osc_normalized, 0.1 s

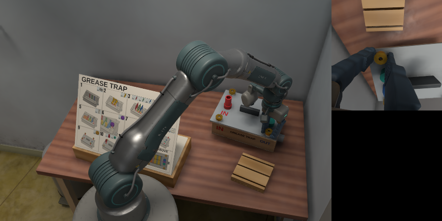R 243 -580 138, 0 0 -100, 86 50 0, 27. Base. Camera -573 -78 1197, 69 -10 -72, -20 -98 -6

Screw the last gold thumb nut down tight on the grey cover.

[0.003, -0.016, 0.000, 0.002, 0.001, -0.324, 0.48, 0.000, 0.000, 0.000]
